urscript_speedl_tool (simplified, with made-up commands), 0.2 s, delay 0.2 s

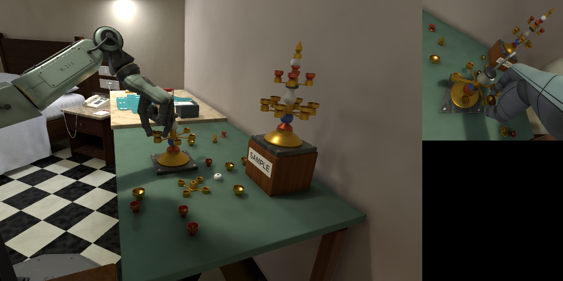R -145 239 656, 0 100 -9, 100 -1 -10, 13, tips 19 34 148, 20 78 150, 8 54 76, -14 52 68. Base. Camera 366, 2 37 93, 100 -5 0

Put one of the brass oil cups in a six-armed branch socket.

speedl(in_tool([0.000, 0.000, 0.000, 0.00, 0.00, 0.00]), a=5)
rq_move(226)
set_thumb([-0.005, -0.042, 0.008])
set_index([-0.005, 0.037, 0.008])
set_middle([0.000, 0.000, 0.000])
set_ring([0.000, 0.000, 0.000])
set_base([0.000, 0.000, 0.00])
